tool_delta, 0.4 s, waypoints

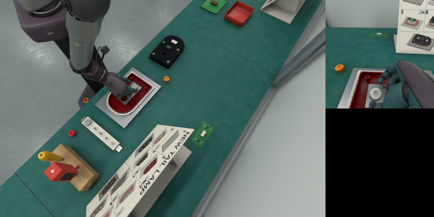R -144 703 409, 47 81 36, 62 -1 -79, 27, tips 14 17 124, 15 74 125, 7 44 74, -10 40 65, -22 39 59. Base. Camera 753, 0 92 39, 100 0 0

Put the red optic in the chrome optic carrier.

R385505393486508519497t501503500i500501500m500500500r500500501l500500500 B500500500
